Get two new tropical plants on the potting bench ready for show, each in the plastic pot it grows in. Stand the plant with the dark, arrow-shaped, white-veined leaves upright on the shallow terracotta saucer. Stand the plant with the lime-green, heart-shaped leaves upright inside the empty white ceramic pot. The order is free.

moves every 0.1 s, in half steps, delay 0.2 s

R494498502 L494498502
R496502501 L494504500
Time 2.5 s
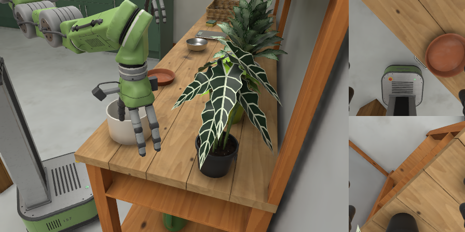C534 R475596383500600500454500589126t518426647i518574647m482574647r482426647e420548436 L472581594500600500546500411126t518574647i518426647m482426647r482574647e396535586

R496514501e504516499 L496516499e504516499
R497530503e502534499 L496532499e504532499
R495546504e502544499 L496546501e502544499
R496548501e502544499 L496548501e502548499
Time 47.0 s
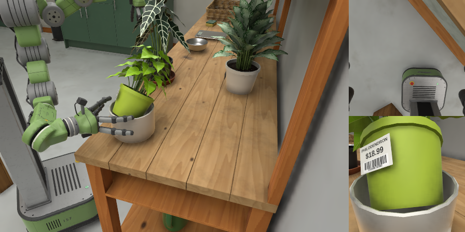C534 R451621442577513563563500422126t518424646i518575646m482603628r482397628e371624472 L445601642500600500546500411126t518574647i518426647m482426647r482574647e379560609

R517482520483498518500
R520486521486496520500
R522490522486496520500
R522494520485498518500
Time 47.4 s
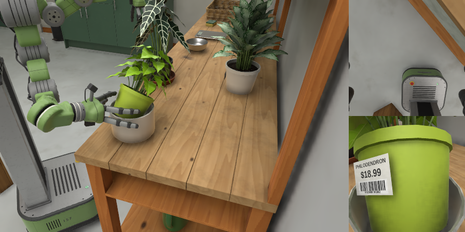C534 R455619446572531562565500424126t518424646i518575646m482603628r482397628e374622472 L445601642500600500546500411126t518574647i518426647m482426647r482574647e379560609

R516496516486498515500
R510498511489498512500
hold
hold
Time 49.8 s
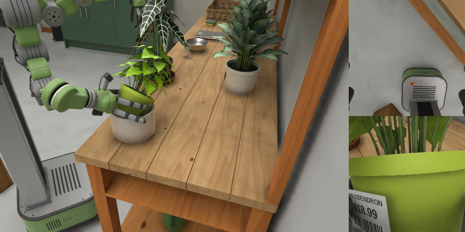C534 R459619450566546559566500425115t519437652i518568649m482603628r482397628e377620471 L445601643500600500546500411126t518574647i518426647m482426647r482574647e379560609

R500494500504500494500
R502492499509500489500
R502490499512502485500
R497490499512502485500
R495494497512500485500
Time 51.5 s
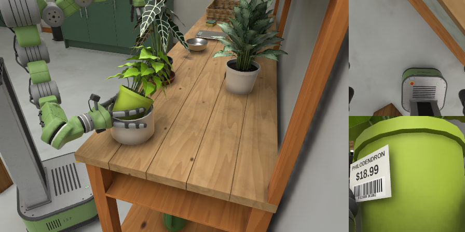C534 R458621448575500566566499425111t520442654i518568649m482604628r482397628e373625473 L445601642500600500546500411126t518574647i518426647m482426647r482574647e379560609

Rm500503497
Rt500499500i500503500
Rt500492497
Rt499489496m500504496
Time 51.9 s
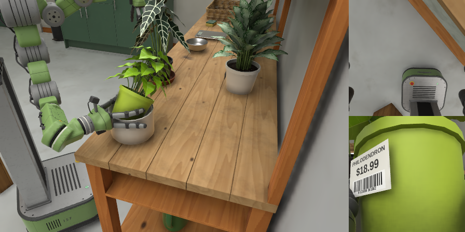C534 R458621448575500566566499425111t520441654i518568649m482603629r482397628e373625473 L445601643500600500546500411126t518574647i518426647m482426647r482574647e379560609

Rt499489495i500503499m500502498
Rt500499499i500505498m500499500
Rt500505502i500506498m500498502
Rt500502501i500504498m500496503
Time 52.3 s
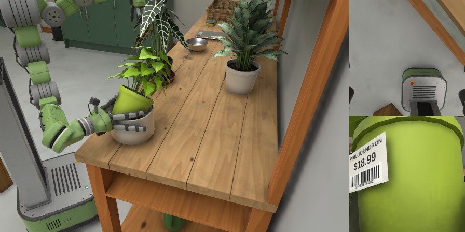C534 R458623448575500566566500425126t520430649i518573648m482608624r482397628e373625473 L446601642500600500546500411126t518574647i518426647m482426647r482574647e379560609

Rt499496498i500501499
Rt499492496i500501499m500498502
Rt499493496i500500499
hold
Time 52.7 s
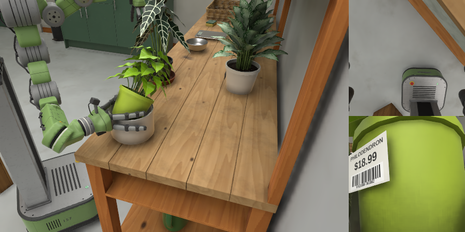C534 R458623448575500566566500425126t519431649i518577646m482603628r482397628e373625473 L445601642500600500546500411126t518574647i518426647m482426647r482574647e379560609

Rt500497499
R496498501
hold
R497490499492500509500
R497482497485498518500t500500499
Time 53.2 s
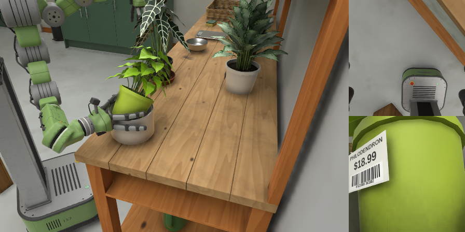C534 R458623448575500566566500425126t519424646i518577645m482604628r482397628e373625473 L445601642500600500546500411126t518574647i518426647m482426647r482574647e379560609

R497478497480498522500
R499478496478498522500
R501480497478498522500
R501482497478498522500
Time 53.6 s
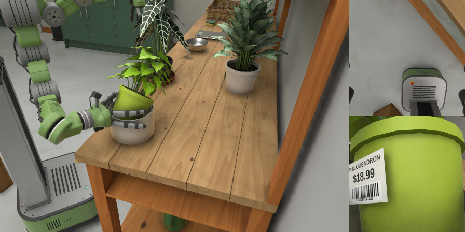C534 R458620447573518566567500426126t519424645i518577645m482604628r482397628e375622471 L445601642500600500546500411126t518574647i518426647m482426647r482574647e379560609

R502486499479498524500
R503490501481498524500
R501492504483498518500
R501496504486498513500
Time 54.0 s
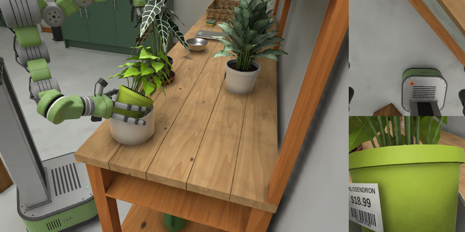C534 R459618447567541562568500427126t519424645i518577645m482604628r482397628e378618468 L445601642500600500546500411126t518574647i518426647m482426647r482574647e379560609

R499496503492498509500
R498498501
R498498501500500500500
hold
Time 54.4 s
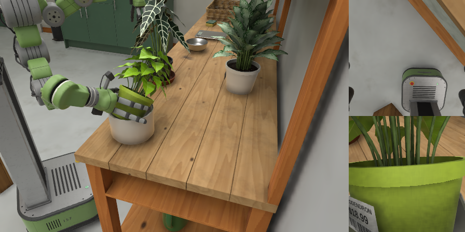C534 R459617447562552559569500428126t519424645i518577645m482604628r482397628e380616467 L445601642500600500546500411126t518574647i518426647m482426647r482574647e379560609

Rt500492496i500496501
Rt499500500i500493502
Rt500499500i500485505
Rt500516507i500485504
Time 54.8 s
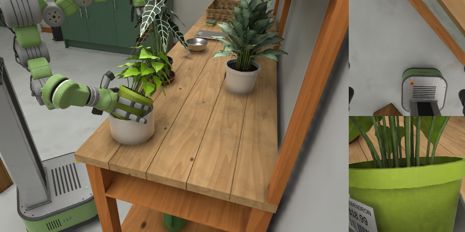C534 R459617447562552559569500427126t519420643i518574646m482604628r482397628e380616467 L445601642500600500546500411126t518574647i518426647m482426647r482574647e379560609

Rt500522509i500485504
Rt500523508i500485503
Rt500523506i500485503
Rt500523506
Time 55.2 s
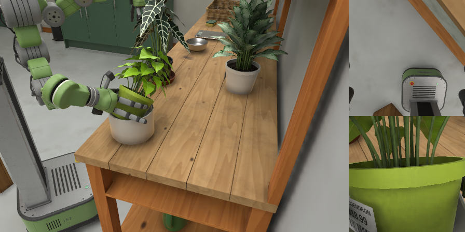C534 R459617447562552559569500428114t518433650i518563649m482604628r482397628e380616467 L445601642500600500546500411126t518574647i518426647m482426647r482574647e379560609

Rt500523506
R499500498t499524505
Rt499524504
Rt499524504i500479504
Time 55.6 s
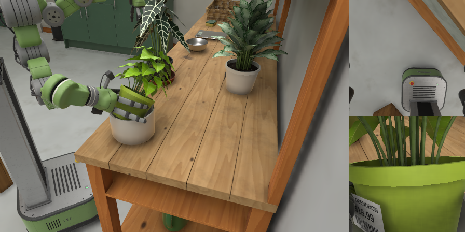C534 R459617448562551559569501428113t519440653i518569648m482604628r482397628e380616467 L445601643500600500546500411126t518574647i518426647m482426647r482574647e379560609

Rt498523504
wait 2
R502494499
R503488503
R506484506
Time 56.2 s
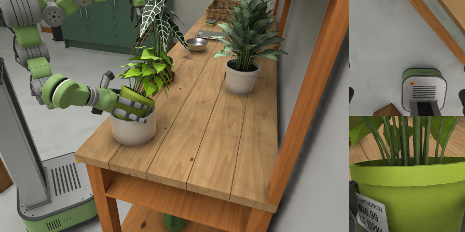C534 R459617448562552560569501428113t518442654i518571647m482604628r482397628e380616467 L445601643500600500546500411126t518574647i518426647m482426647r482574647e379560609

R505480509
R503480509
R501478508
R498484507
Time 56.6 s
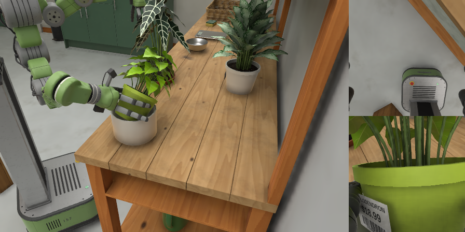C534 R461615449562552559569501428113t516445654i518574646m482604628r482397628e380616467 L446601642500600500546500411126t518574647i518426647m482426647r482574647e379560609

hold
R496494499
hold
Rm500495504r500505504
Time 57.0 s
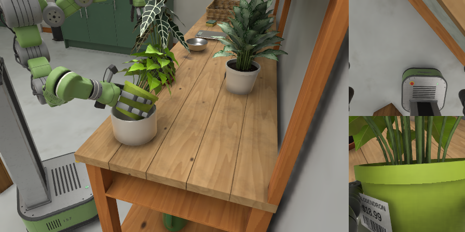C534 R461613450562552559569501428113t516446655i518575645m482604628r482397628e381615467 L445601642500600500546500411126t518574647i518426647m482426647r482574647e379560609

R496496501499500498500m500488510r500512510
Rm500488509r500512509
Rm500487509r500513509
Rm500487508r500513508
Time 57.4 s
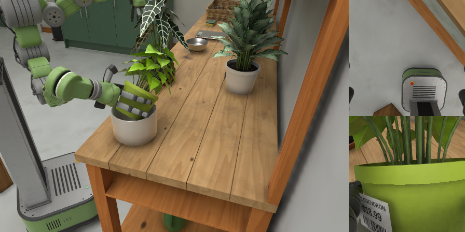C534 R461613450562552559569500427113t516446655i518575645m482597634r482403634e381615468 L446601642500600500546500411126t518574647i518426647m482426647r482574647e379560609

Rm500486507r500514507
Rm500486507r500514507
Rm500486506r500514506
Rm500485505r500515505
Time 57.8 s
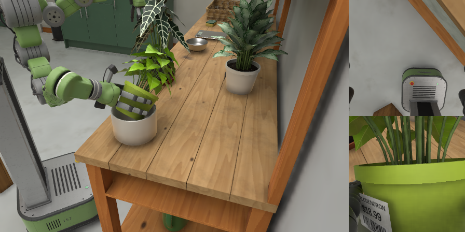C534 R461613450562552559569500427114t516445654i518575645m482581643r482420644e381615468 L446601642500600500546500411126t518574647i518426647m482426647r482574647e379560609

Rm500485505r500515505
Ri500481505m500485504r500515504
Rt500521503i500483505m500485504r500515503
hold
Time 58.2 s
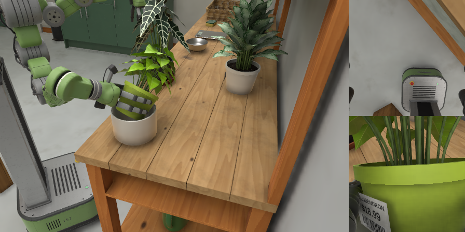C534 R461613450562552559569500427115t516442654i518574646m482572647r482437650e381615468 L446601642500600500546500411126t518574647i518426647m482426647r482574647e379560609

R496494499501500497500
R496492499508500491500
R495492497512500485500
R492492496515500482500
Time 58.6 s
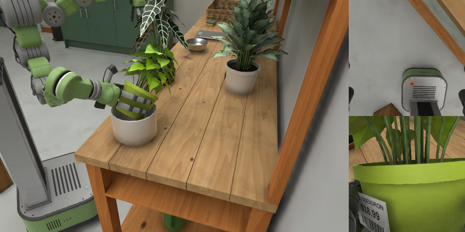C534 R461613450563550560569500427116t516442654i518574646m482571647r482449652e380616468 L446601642500600500546500411126t518574647i518426647m482426647r482574647e379560609

R492492494516500480500
R492494494518500479500
R492496496519500481500
R494496496519500481500
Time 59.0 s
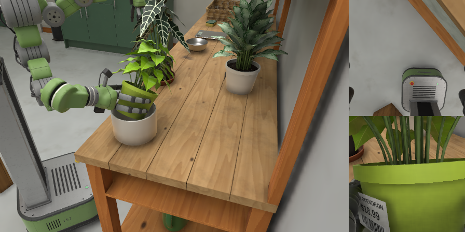C534 R461612449568534565569500428116t516441654i518574646m482571647r482449652e378618468 L446601642500600500546500411126t518574647i518426647m482426647r482574647e379560609

R494496494517500482500
R492498494517500482500
R492498494518500479500
R492500496518500479500
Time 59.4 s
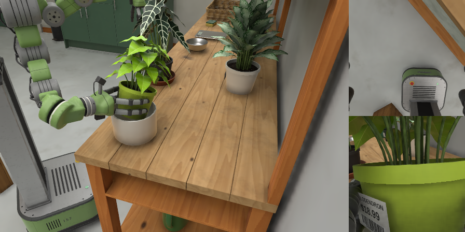C534 R460611447571516568569500428116t516441654i518574646m482571647r482449652e376621469 L446601642500600500546500411126t518574647i518426647m482426647r482574647e379560609

R492500496517502482500
R493500498516502484500
R495498497512500485500
hold
